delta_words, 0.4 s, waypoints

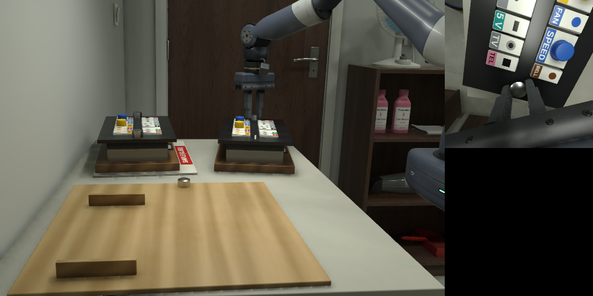R 96 213 1329, 0 100 0, -86 0 -50, 24. Base. Camera 308, 1 23 97, 100 -2 0

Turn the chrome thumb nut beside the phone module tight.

R left 1 cw 25 close 11 B500500500
